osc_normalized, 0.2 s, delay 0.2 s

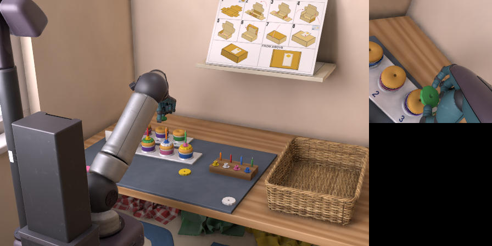R 721 193 90, 0 0 -100, 96 28 0, 21, tips 16 22 107, 17 71 107, 6 45 65, -10 42 57, -22 41 52. Camera -892 -821 830, 81 46 -37, 49 -87 -2

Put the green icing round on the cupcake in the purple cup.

[0.001, 0.001, -0.070, 0.000, 0.000, 0.000, 0.87, 0.000, 0.000, 0.000, 0.000, 0.000, 0.000, 0.000, 0.000, 0.000, 0.000, 0.000, 0.000, 0.000, 0.000, 0.000]
